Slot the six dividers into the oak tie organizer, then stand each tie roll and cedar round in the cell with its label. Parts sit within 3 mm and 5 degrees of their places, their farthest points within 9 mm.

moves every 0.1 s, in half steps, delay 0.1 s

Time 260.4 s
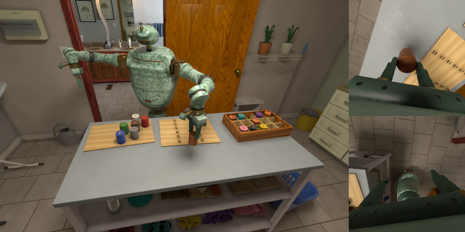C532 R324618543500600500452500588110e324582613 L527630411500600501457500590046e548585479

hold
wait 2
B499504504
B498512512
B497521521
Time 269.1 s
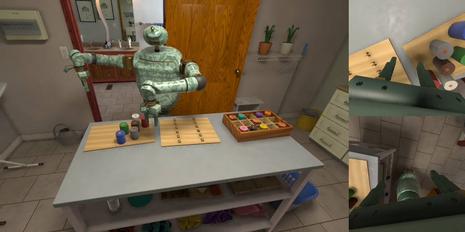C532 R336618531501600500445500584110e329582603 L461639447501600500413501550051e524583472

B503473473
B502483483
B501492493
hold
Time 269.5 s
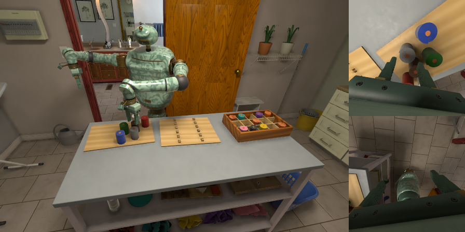C532 R322618543501600500452500587110e322582613 L440639450501600500417501556051e509583471

hold
hold
hold
hold
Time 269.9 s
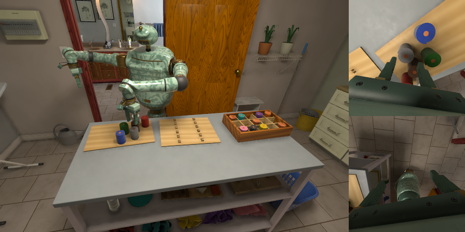C532 R323618543500600500451500587110e322582613 L441639450501600500417501556051e510583471

hold
L506518501500500500511
L508536500
L508544500500498502500
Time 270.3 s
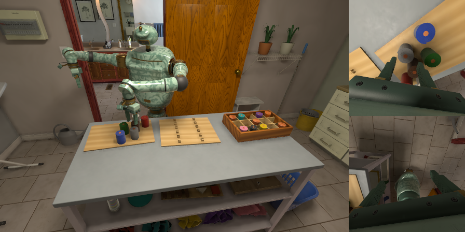C532 R323618543500600500451500587110e322582613 L442642450501600500417501556062e511586471

L504536501
L502522502500500500500
hold
hold
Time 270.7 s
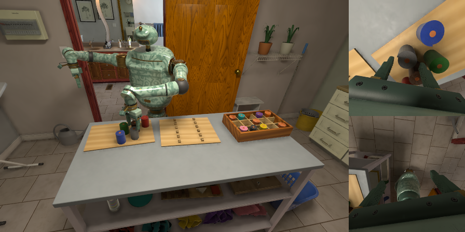C532 R323618543500600500451500587110e322582613 L442648450500600500417500556062e511589471

hold
L502510502
L500522502
L500530500
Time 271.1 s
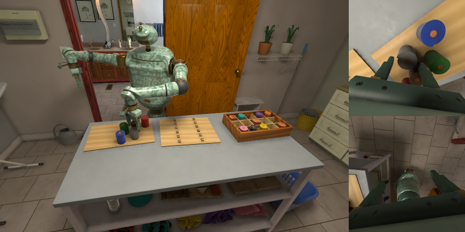C532 R323618543500600500451500587110e322582613 L442651450500600500417500556062e511590471

L500530500
L502530500
L502526502
L500514502
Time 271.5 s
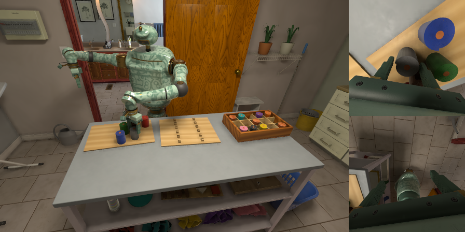C532 R323618543500600500451500587110e322582613 L443657450501600500417500556062e511594472

hold
hold
hold
L500498500500500500479
hold
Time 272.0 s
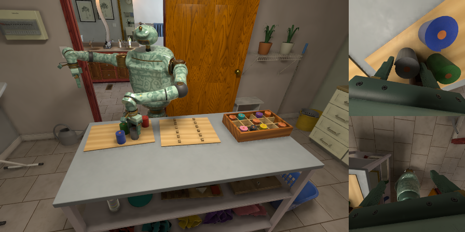C532 R323618543500600500451500587110e322582613 L442658450500600500417500556060e511594472

hold
hold
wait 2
L502476500
L502450500
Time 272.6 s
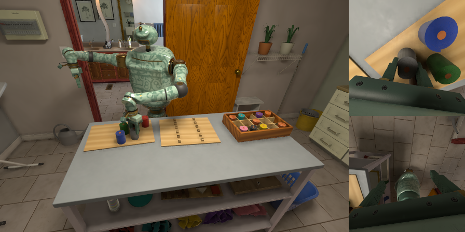C532 R323618543500600500451500587110e322582613 L442657450501600500417500556041e511593472

L500422502
L505408503
L528410504
L555424508
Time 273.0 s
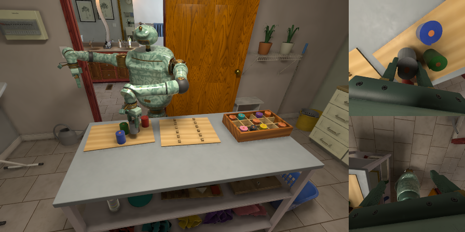C532 R323618543500600500451500587110e322582613 L443640450500600500417500556041e514583471

L585456512
L604482516
L610498516
L611500518
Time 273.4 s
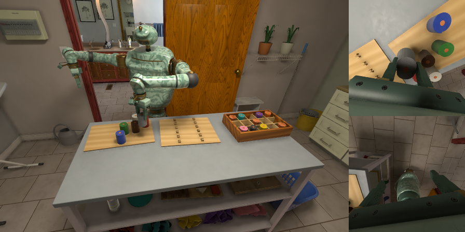C532 R323618542500600500451500587110e322582613 L461632453500600500417500556041e534579475

L611502518
L610502516
L612502516
L613500518
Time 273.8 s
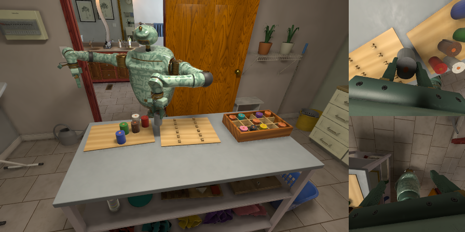C532 R323618543500600500451500587110e322582613 L484632456500600500417500556041e554580485

L611500518
L610500516
L610502516
L612502516
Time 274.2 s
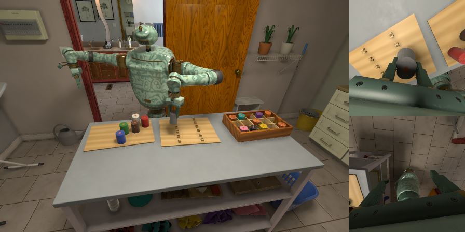C532 R323618543500600500451500587110e322582613 L508632459500600500417500556041e571582500

L610500516
L608500517
L608500517
L608500517
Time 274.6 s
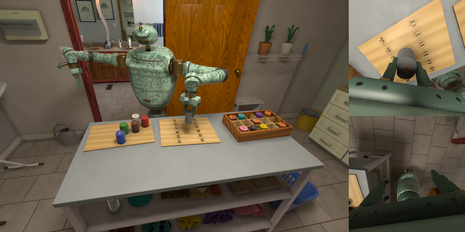C532 R323618543500600500451500587110e322582613 L531632463500600500417500556041e582583517

L608500517
L610500516
L608498517
L608498517e512508553
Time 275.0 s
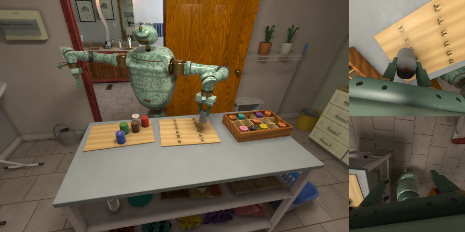C532 R323618543500600500451500587110e322582613 L555632466500600500417500556041e587583533

L608500515e508512547
L608500515e506512538
L610500516e504510536
L608500517e503508522
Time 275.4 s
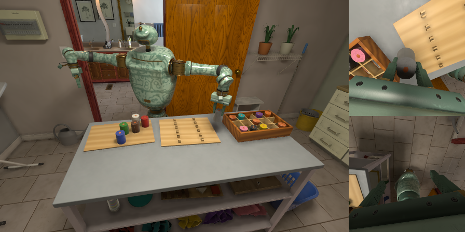C532 R323618542500600500451500587110e322581613 L578632470500600500417500556041e588586542

L606500515e501508514
L603498514e500506510
L593506514e500508500
L578512511e500508498
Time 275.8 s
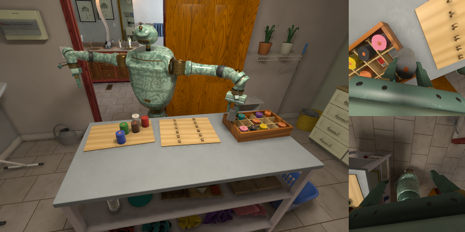C532 R323618543500600500451500587110e322582613 L600633473500600501417500556041e589587544

L553522507e499512496
L531528503e500508498
L512518499e500504498
hold
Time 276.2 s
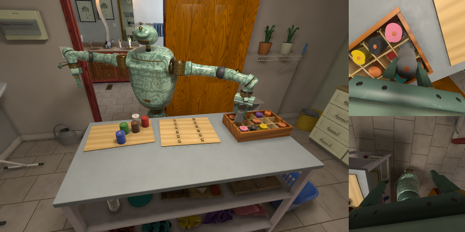C532 R323618542500600500451500587110e322582613 L610637475500600501417500556041e588589543

L500500500
hold
L500502500
L498514500
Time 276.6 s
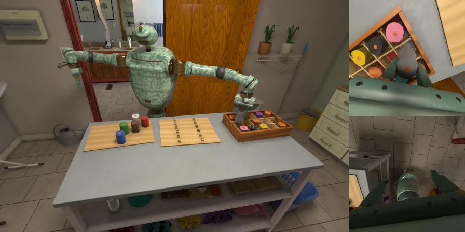C532 R323618543500600500451500587110e322582613 L611638475501600501417500556041e588589543

L498530500
L498548500
L500556500
Re500498500 L500556500e500516498
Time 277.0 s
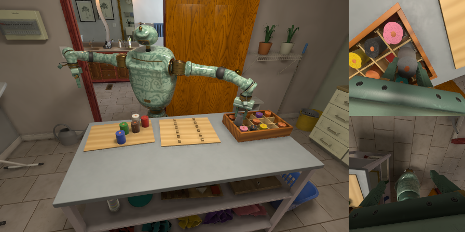C532 R323618543500600500451500587110e322582613 L610646475501600501417500556041e588590543

L500548500
L500538500
L500526500
L500518500500500500497
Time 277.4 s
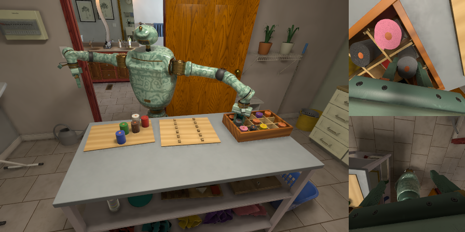C532 R323618543500600500451500587110e322582613 L610654475501600500417501556041e588592543

hold
L498518502
hold
L498518502
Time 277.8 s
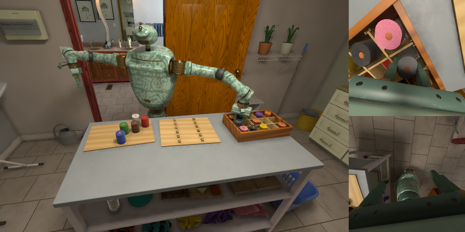C532 R323618543500600500451500587110e322582613 L611654475504600499417503556039e588592543

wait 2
L498512502
L498504502
L498498502
L497492503
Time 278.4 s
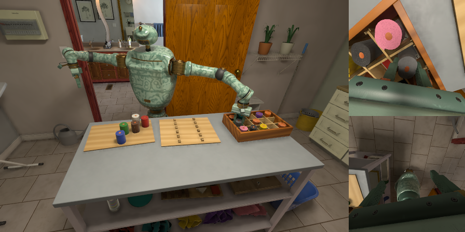C532 R323618543500600500451500587110e322582613 L611654475503600500417502556038e588592543

L492492502
L492496500501500504500
L493504497
L498512498
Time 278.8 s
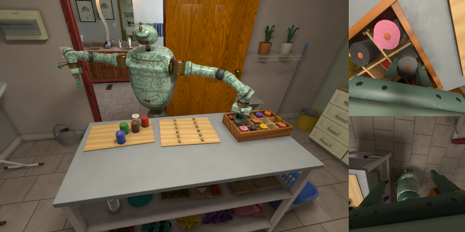C532 R323618543500600500451500587110e322582613 L609654475500600501417500556038e588592543

L498514500
L500512500
L500506500
hold
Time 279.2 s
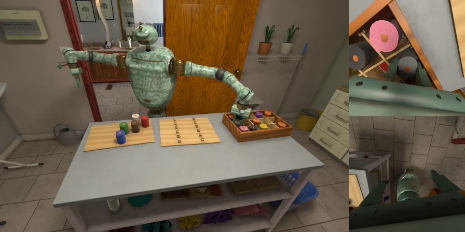C532 R323618543500600500451500587110e322582613 L609656474500600501417500556038e588592543

hold
hold
L500500500500500498512
hold
hold
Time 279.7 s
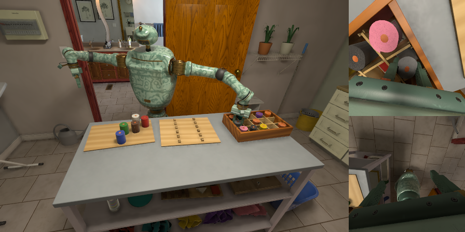C532 R323618543500600500451500587110e322582613 L609656474501600501417500556050e588592543

L500500502
L500496502
L500478502e500504502
L498454500
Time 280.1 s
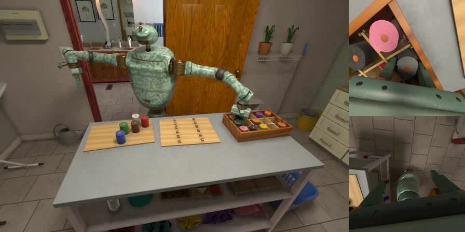C532 R323618543500600500451500587110e322582613 L609655475501600501417500556050e588592543

L490430500
L476422501
L445438500e502488508
L415464496e500492510
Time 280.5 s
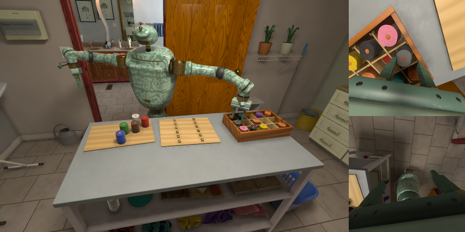C532 R323618543500600500451500587110e322582613 L603641475501600500417501556050e588589545

L398484494e501492504
L394496495e501490494
L390498496e500490490
L390500496e500492480
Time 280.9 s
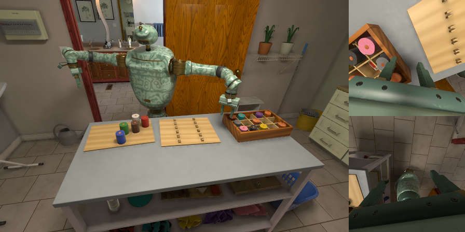C532 R323618543500600500451500587110e322581613 L582638473502600500417501555050e589587545

L388502494e499492476
L390500496e497490466
L391502498e495494458
L390500494
